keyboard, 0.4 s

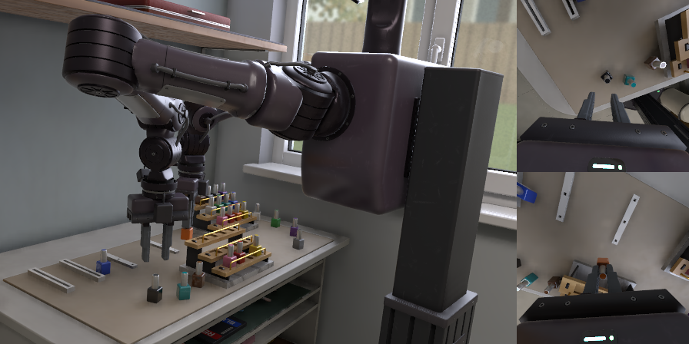R -150 363 1200, -1 100 1, 10 -1 99, 13. L -175 353 928, 1 100 0, 89 0 46, 29. Base. Camera 470, 2 18 98, 100 -9 0

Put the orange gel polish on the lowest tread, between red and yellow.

R> d37 r57 s10 e5 x4
